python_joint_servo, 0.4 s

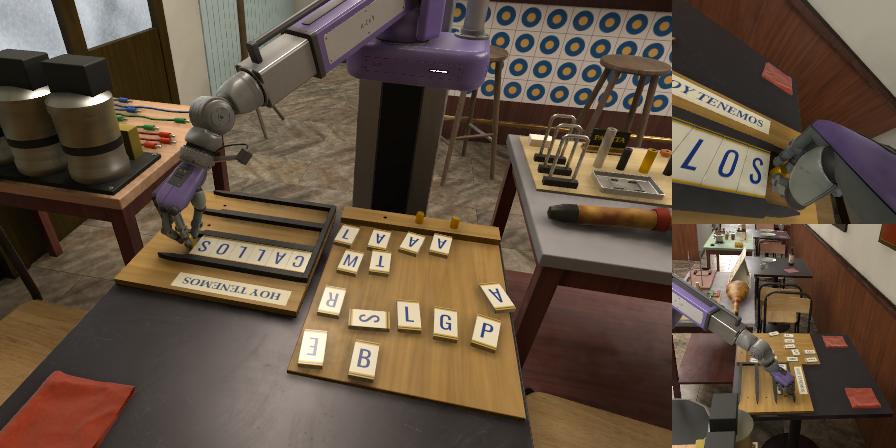R joints 28 71 111 14 -35 -21, 654 -280 48, 1 0 -100, 96 -27 1, 7, tips 15 37 121, 23 59 122, 6 59 123, -8 28 64, -17 31 56. Torso joints 683. Base. Camera 1223 161 545, -80 -21 -57, -28 96 3
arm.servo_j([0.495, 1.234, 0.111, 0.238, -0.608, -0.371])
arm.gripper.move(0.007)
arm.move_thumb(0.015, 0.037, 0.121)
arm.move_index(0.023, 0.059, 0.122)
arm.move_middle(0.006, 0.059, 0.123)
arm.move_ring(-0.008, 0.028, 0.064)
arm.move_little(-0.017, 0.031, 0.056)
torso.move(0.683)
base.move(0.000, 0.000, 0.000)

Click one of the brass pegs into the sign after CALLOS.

arm.servo_j([0.494, 1.214, 0.114, 0.244, -0.590, -0.379])
arm.gripper.move(0.000)
arm.move_thumb(0.017, 0.057, 0.112)
arm.move_index(0.022, 0.051, 0.120)
arm.move_middle(0.005, 0.045, 0.117)
arm.move_little(-0.017, 0.031, 0.057)
